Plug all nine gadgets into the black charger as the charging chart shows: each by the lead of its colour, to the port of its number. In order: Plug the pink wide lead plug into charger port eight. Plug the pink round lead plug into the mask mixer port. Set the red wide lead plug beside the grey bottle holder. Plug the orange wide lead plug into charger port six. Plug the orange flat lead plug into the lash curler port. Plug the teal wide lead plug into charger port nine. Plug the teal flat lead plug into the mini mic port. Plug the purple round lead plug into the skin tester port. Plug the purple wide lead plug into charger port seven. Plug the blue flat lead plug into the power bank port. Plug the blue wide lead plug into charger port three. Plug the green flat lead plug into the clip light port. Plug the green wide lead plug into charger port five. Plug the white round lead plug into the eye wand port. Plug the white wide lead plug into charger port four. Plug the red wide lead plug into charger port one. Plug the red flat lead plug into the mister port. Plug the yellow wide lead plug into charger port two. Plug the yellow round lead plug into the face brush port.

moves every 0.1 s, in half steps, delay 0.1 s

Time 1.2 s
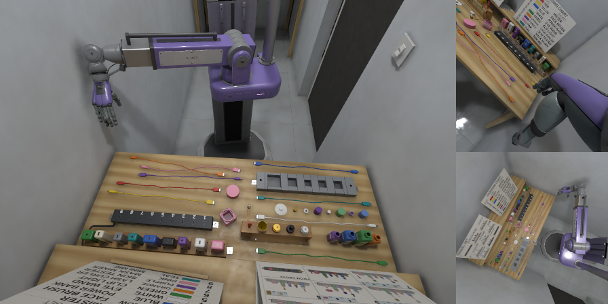C557 R376671416500600500507500400093t515490622i521603619m504605623r487605619l472601598e395625450

hold
Rm500499500
Ri498500500m500485501r500493502l500498501
Ri496500500m500461494r500464501l501481507
Ri495500500m501442477r501442485l504457503
Rm502448466r503438464l509439482
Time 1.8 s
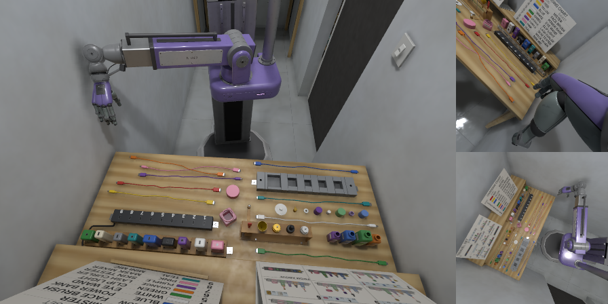C557 R377671416500600500507500400091t515490622i519603619m504589624r487595622l472597601e395625450

Rm502469470r504460461l509451468
Ri499500500r503483471l507473470
Rm501497493r501497489l503492483
Rr500499495
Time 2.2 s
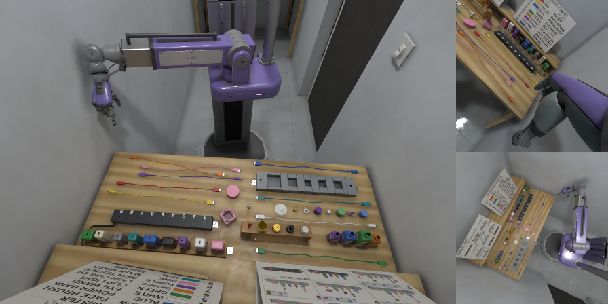C557 R377671416500600500507500400065t515490622i516603619m506537589r491532582l481534575e395625450

R494500487498502506500t500504500i500497501r500499497l501499497
R482504471496506513500t500508500i500494502
R496514444494504511500t500510500i499491503
R528528415497498501500t500511499i499490502
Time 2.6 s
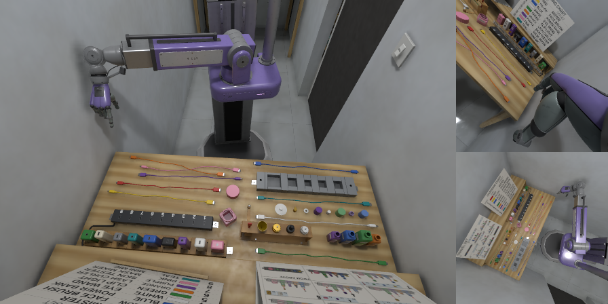C557 R374672412495600498505498400057t515495622i516599620m506537587r491531579l481532571e395625448

R556536403500496494500t500510496i499490497
R570540403502500488500t500511489i500490492
R578540412503504484500t500510487i501490487
R583540416506504481500t501510489i502490487
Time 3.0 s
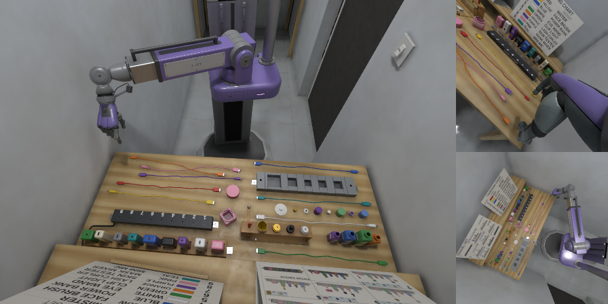C557 R386680392501600499506499400036t515510615i515586616m506537587r491531579l481532571e402631432

R579538415504510482500t501509492i502490491
R571538406500518487500t501510495i501490496
R566536402497522491500t501510497i501491499
R569536401495526490500t501508498i501494498m500499498r500500498l501500499
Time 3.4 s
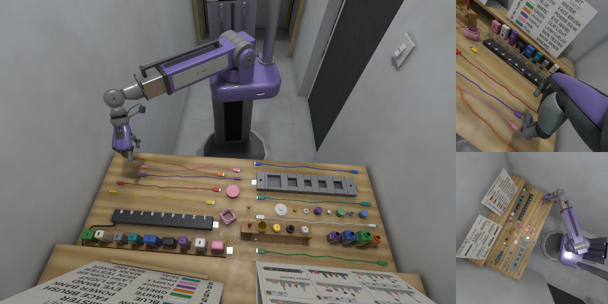C557 R403689373512599501496502400018t516521605i517573606m506537587r491531579l481532571e413638416

R572532404492526491500t500500499i500499500m500499500r500500499l501501500
R575530407492526491500t500500499i500499500
R580528413491524491500t500502499i501494498m500500499r500500499l501500500
R585528416489522490500t501512496i502485493m500499496r500499496l501499497
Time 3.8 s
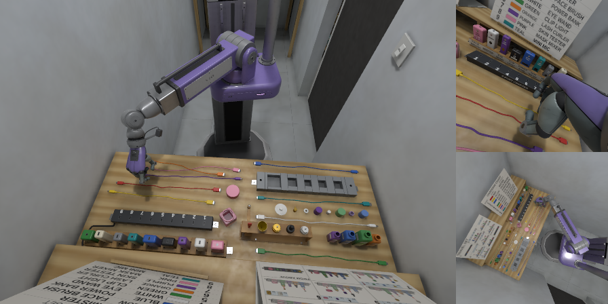C557 R419696352518598495477499403012t517525604i517570605m507536587r491532578l482532570e428645402

R591526423489520490500t501501500i500501500m500501500r500499500l500500501
R598528427491516491500t500498501i499505502r500500501
R603526437491512489500
R608528447493506489500
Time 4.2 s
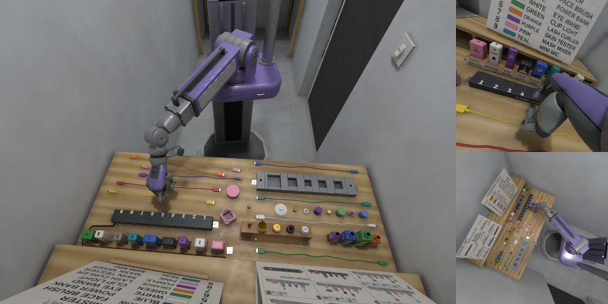C557 R439702335524596486465495406008t517528603i518567604m507537586r491531578l482532570e445652391

R611528459494500492500
R615532471498492493500
R615534483502486494500
R614534494506482496500
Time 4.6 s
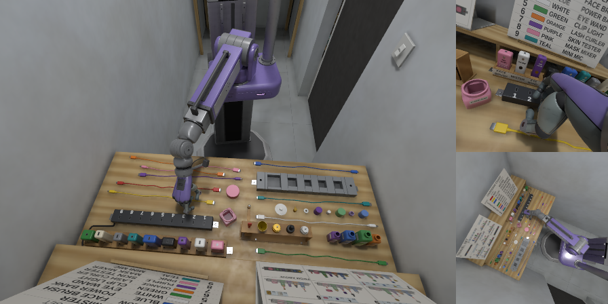C557 R463709327530594485467496406010t517527604i517568605m507537586r491531578l482532570e462659385

R597528501506482496500
R568520504503486497500
R539512503
R516504501501498498500
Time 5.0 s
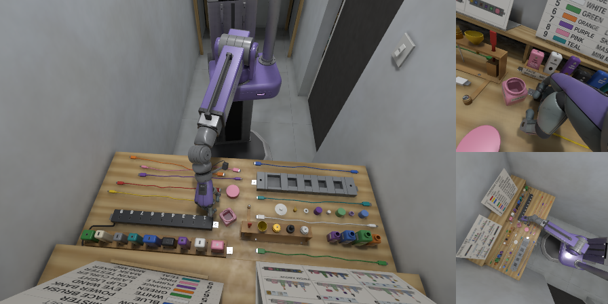C557 R482715327533594492477499403010t517527604i517568605m507537586r491531578l482532570e475663383

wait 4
R499498502
hold
R499498502
hold
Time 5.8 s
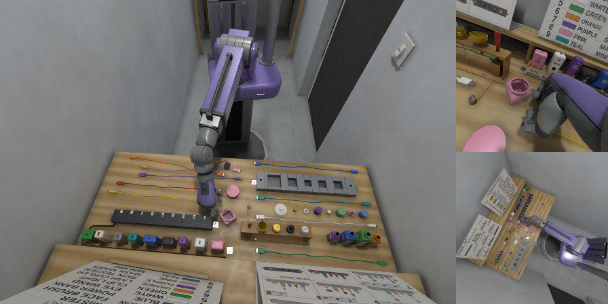C557 R483715328533594492477500403010t517527604i517568605m507537586r491531578l482532570e476663383

R497498501
hold
R499496502
R500488500e501488498
R500472500e500474500
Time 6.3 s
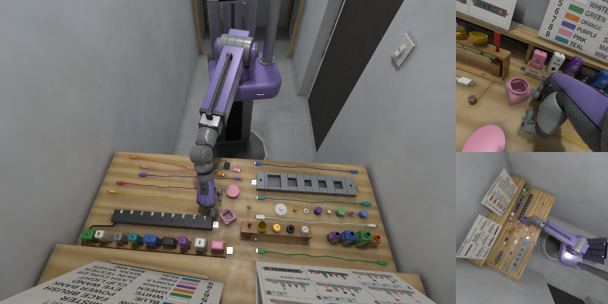C557 R483714328533594492477500403010t517527604i517568605m507537586r491531578l482532570e476663383

R499458502e500460500
R499452502e500454500
R500452500e498454499
R500454500e499454497
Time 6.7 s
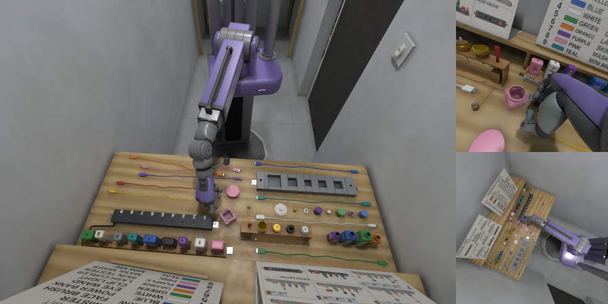C557 R483707328533594492477500403010t517527604i517568605m507537586r491531578l482532570e476656383

R499458502e498458499
R499468502e498466499
R500482500
hold
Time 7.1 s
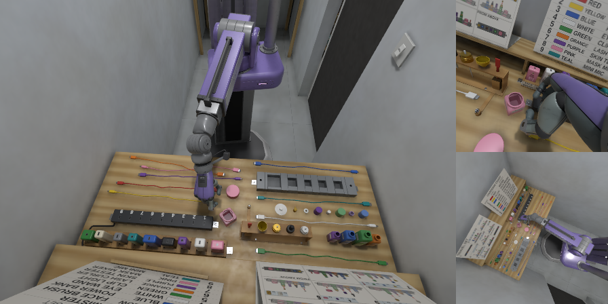C557 R483697328533594492477500403010t517527604i517568605m507537586r491531578l482532570e476647383

hold
R499498502
hold
hold
B496496500
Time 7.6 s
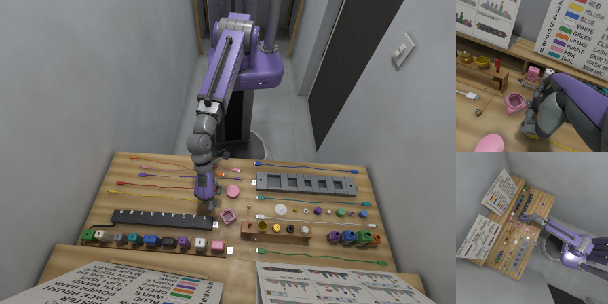C557 R483697328533594492477500403010t517527604i517568605m507537586r491531578l482532570e476646383

B488488500
B479479500
B470471500
B464465500
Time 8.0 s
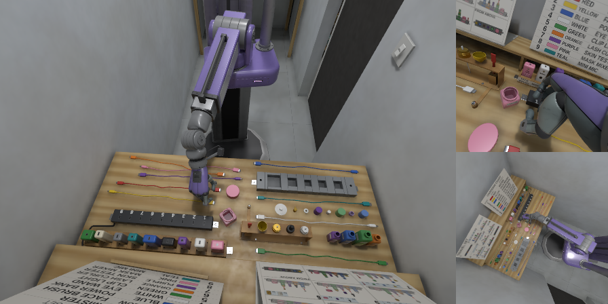C557 R476698334533594492477500403010t517527604i517568605m507537586r491531578l482532570e471646388

B460460500
B456457500
B456457501
B457458501
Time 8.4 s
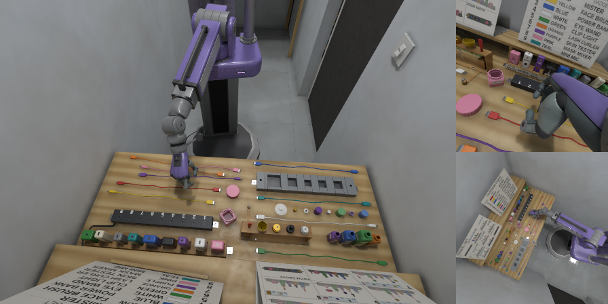C557 R459697348533594492477500403010t517527604i517568605m507537586r491531578l482532570e453646404

B461462500
B467467500
B475474500
B482483500
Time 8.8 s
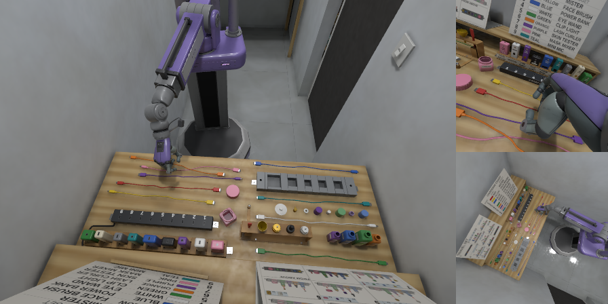C557 R441697364533594492477500403010t517527604i517568605m507537586r491531578l482532570e435646420

B491492500
hold
hold
hold
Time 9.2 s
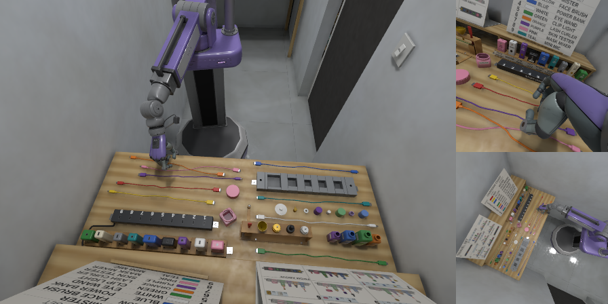C557 R437697369533594492477500403010t517527604i517568605m507537586r491531578l482532570e430646424

hold
R522500503
R550502502
R580506501
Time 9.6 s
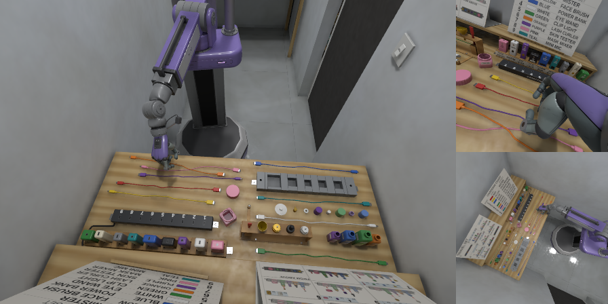C557 R440698369533594492477500403010t517527604i517568605m507537586r491531578l482532570e431646424

R601508500
R609512501
R609514501
R609518502
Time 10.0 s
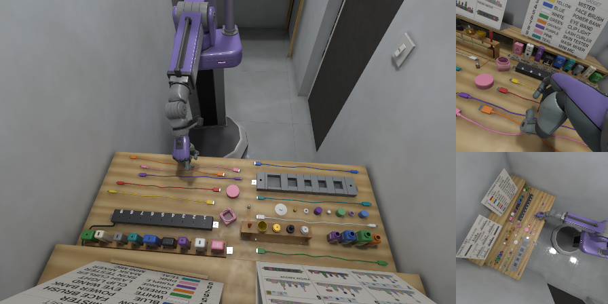C557 R461700369533594492477500403010t517527604i517568605m507537586r491531578l482532570e448648425

R609522507
R608528511
R601532514
R594544516
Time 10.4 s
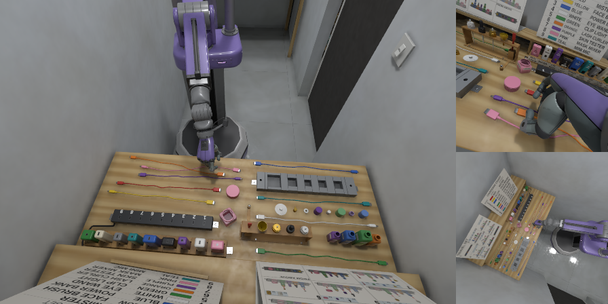C557 R485706370533594492477500403010t517527604i517568605m507537586r491531578l482532570e466652426

R581554516
R553550511
R525540506
R508522503
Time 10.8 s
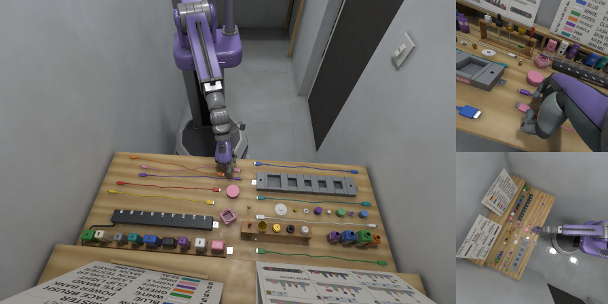C557 R499715373533594492477499403010t517527604i517568605m507537586r491531578l482532570e480661428

hold
hold
R497498501
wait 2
R497510497501502498500
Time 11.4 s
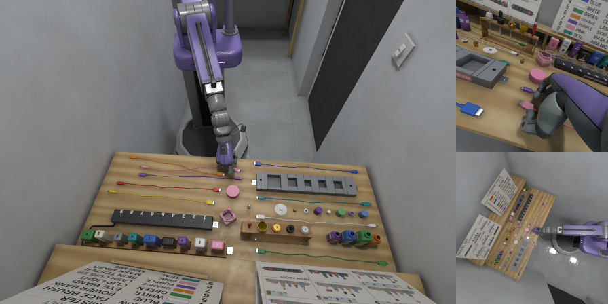C557 R500718373533594492477500403010t517527604i517568605m507537586r491531578l482532570e481663428

R494520492501504498500
R496522492500504500500
R499520497
R497516501
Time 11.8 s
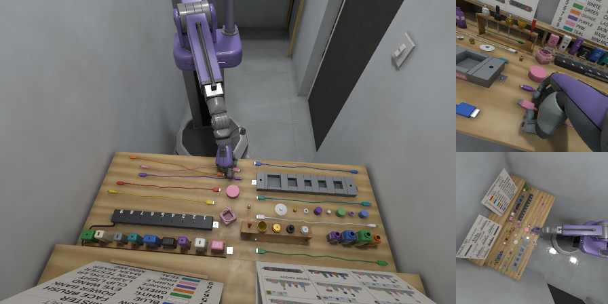C557 R500722372534594492475500403010t517527604i517568605m507537586r491531578l482532570e481666427

R497512501
hold
hold
Rt500503501i500498501
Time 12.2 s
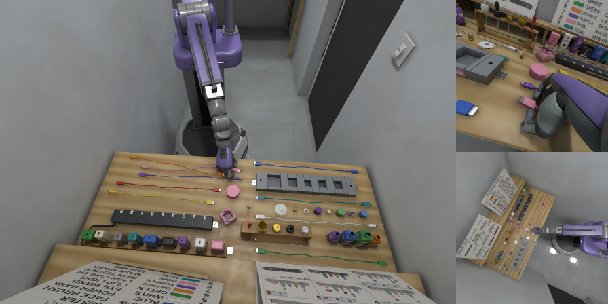C557 R500724372533594491475500403010t517527603i518568604m507537586r491531578l482532570e481668426

Rt500505501i500497501
Ri500496501
Ri500496500
Ri501496500
Rt500502500i501496500
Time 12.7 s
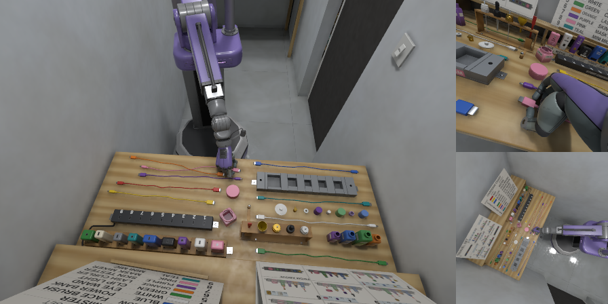C557 R500724372533594491475500403004t518531604i518564604m507537586r491531578l482532570e481668426

R500504500t500502500i501496499
Rt500503500i500498500
Rt500501499i500499499m500499500r500500499l501500500
Rt500503499i500496498m500498497r500499496l501500497
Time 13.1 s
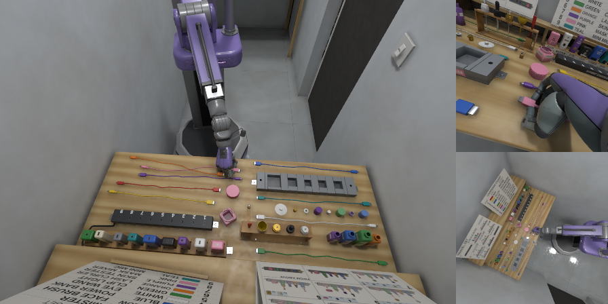C557 R500724372533594491475500403002t518532604i519561604m507537586r491531578l482532570e481668426

Rt500505498i501494497m500498496l502499496
Rm500498496r500499496
Rt499505498i501493497m500498496r500499496l502499496
Rm500498496r500499496l501499496
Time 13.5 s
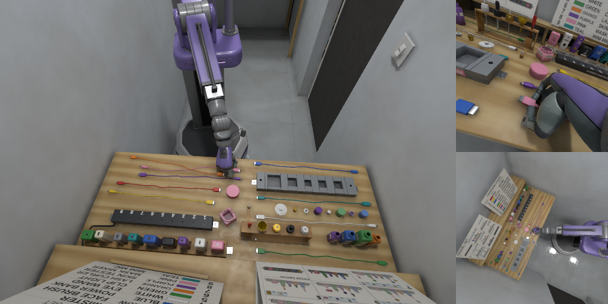C557 R500724372533594491475500403000t519533603i519561604m507535583r491531575l483531567e481668426

Rm500499496r500499496
Rm500499496r500499496l501500496
Rm500499496r500499496l501500496
R498498499t500507496i502490495m500499496r500499496
R498488499t500508496m500499496r500499496l500500497
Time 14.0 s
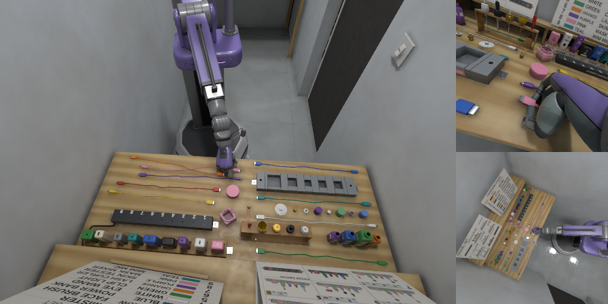C557 R500724372533594491475500403000t518534603i519561604m507533577r492529570l483530561e481668426

R498472499t500509495m500499496r500500496
R498458499t500506497i501493497m500500496r500500496
R498448499t500503498i501495498l500501499
R496442499501500503500m500501498r500500497
